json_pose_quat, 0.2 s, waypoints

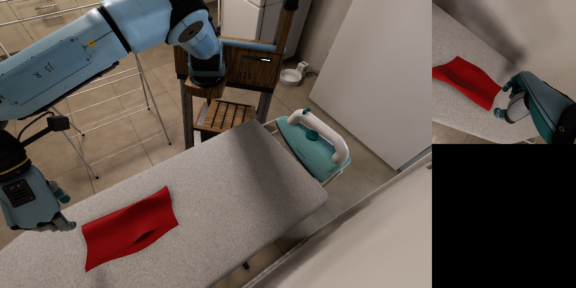R 897 -191 1022, -10 -10 -99, 73 67 -14, 28, tips 15 17 124, 15 77 125, 6 43 74, -10 41 65, -21 39 59. Camera 972 154 1484, -57 -13 -81, -23 97 0
{"arm": {"position": [0.897, -0.191, 1.022], "rotation": [0.026, -0.404, -0.912, 0.065], "gripper": 0.028, "thumb": [0.015, 0.017, 0.124], "index": [0.015, 0.077, 0.125], "middle": [0.006, 0.043, 0.074], "ring": [-0.010, 0.041, 0.065], "little": [-0.021, 0.039, 0.059]}}

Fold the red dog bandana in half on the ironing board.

{"done": true}
